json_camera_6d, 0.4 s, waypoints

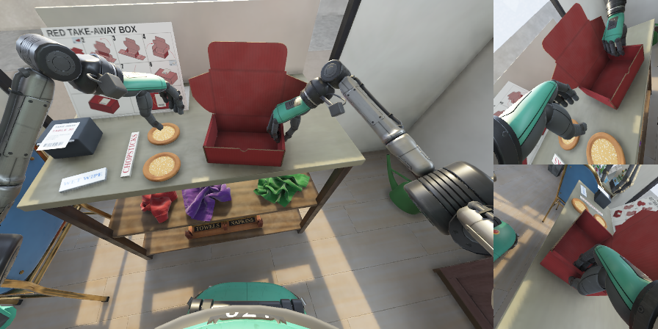R 112 -84 588, 0 61 79, -100 1 0, 6, tips 15 38 124, 21 58 125, 4 59 124, -12 57 121, -28 58 109. L -198 -120 467, 8 53 84, -56 73 -40, 50, tips 14 -14 124, 21 -80 125, 4 -79 126, -13 -80 121, -27 -82 109. Base. Head 0 45. Camera 1287, 0 -62 -79
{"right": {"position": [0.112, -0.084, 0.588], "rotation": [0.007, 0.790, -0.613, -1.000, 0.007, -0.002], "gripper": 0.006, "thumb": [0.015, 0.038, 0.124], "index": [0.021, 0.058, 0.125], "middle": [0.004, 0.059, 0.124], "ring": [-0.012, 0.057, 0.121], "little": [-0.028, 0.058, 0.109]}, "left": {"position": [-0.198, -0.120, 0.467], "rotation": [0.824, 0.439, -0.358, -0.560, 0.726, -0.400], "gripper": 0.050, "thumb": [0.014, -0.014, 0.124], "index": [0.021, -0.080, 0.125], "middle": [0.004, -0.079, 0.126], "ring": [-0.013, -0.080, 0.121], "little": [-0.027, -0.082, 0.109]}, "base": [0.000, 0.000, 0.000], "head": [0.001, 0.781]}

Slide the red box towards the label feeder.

{"right": {"position": [0.114, -0.084, 0.588], "rotation": [0.007, 0.790, -0.613, -1.000, 0.005, -0.004], "gripper": 0.000, "thumb": [0.016, 0.049, 0.120], "index": [0.021, 0.052, 0.123], "middle": [0.004, 0.058, 0.124], "ring": [-0.012, 0.055, 0.121], "little": [-0.028, 0.058, 0.109]}, "left": {"position": [-0.196, -0.121, 0.466], "rotation": [0.824, 0.440, -0.356, -0.560, 0.725, -0.401], "gripper": 0.051, "thumb": [0.015, -0.014, 0.124], "index": [0.021, -0.080, 0.125], "middle": [0.004, -0.080, 0.126], "ring": [-0.012, -0.080, 0.121], "little": [-0.027, -0.082, 0.109]}, "base": [0.005, 0.036, -0.016], "head": [0.002, 0.780]}
